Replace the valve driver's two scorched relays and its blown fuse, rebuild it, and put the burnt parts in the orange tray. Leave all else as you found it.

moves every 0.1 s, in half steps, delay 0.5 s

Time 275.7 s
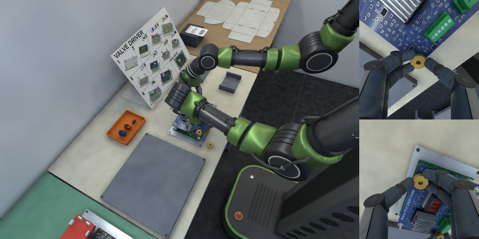C554 R502676408500600500600500497014t500484645i512514646m488516647e604608392 L510676363500600500598500518014t500517645i512485646m488486646e559608304

R499498497497362501500t500498500i500502500 L502500501502350501500t500501500i500498500
R501498498497364501500 L502500501503352502500i500498500
R503504499496370500500 L500504500503358502500
R504510497498378499500i500501500 L502510501503368504500
R504510497498406499500t500499500 L501510503504400505500
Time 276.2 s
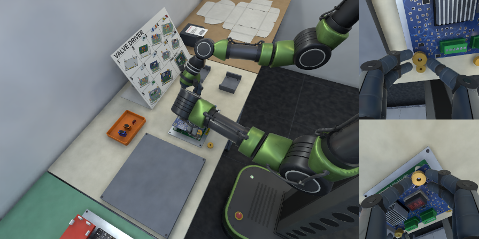C554 R502674408501600501579498561023t500480645i512519646m488521647e598606396 L510674362500600499559501581022t500521645i512481646m488482646e568611297

R502506497498442499500 L501508503504438505500t500501500
hold
L502500501
hold
hold
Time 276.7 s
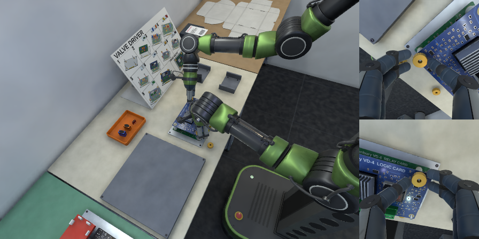C554 R502675408500600501500499600025t500478645i512521646m488521647e583599401 L510675362502600498464502593025t500522645i512479646m488479646e579611288

hold
hold
hold
R503500499 L501502498
hold
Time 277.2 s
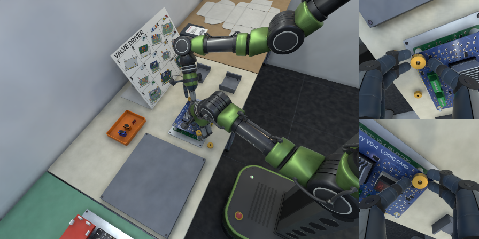C554 R502676407500600500475500597026t500478645i512521646m488521647e578596402 L509676363500600500440500580026t500523645i512479646m488479646e580611287

R503500499 L503500499498500499500
hold
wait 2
R503498499500502500500t500501500i500499500m500498500 L502500501502502501500t500499500i500501500m500501500
R503498499500504500500t500509500i500491500m500495500 L502500501502504501500t500491500i500505500m500505500
Rt500510500i500490500 L502500501502506501500t500490500
